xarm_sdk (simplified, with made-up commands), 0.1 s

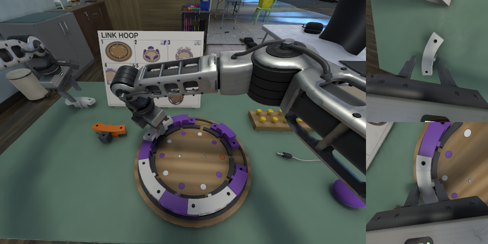R 432 101 49, 21 -15 -97, -59 -81 0, 35. L 598 482 66, 23 1 -97, -97 -3 -23, 54. Base. Head 2 47. Camera 120 2 418, 68 2 -73, 3 -100 0
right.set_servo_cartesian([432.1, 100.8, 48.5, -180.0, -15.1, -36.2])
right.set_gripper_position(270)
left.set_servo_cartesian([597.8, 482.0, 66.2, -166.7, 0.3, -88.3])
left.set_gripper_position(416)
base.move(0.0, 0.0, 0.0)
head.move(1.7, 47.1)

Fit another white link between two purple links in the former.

right.set_servo_cartesian([430.0, 99.4, 42.8, -180.0, -15.0, -36.2])
right.set_gripper_position(196)
left.set_servo_cartesian([597.8, 481.9, 66.3, -166.7, 0.3, -88.3])
base.move(-0.3, 0.0, 0.0)
head.move(1.6, 47.1)
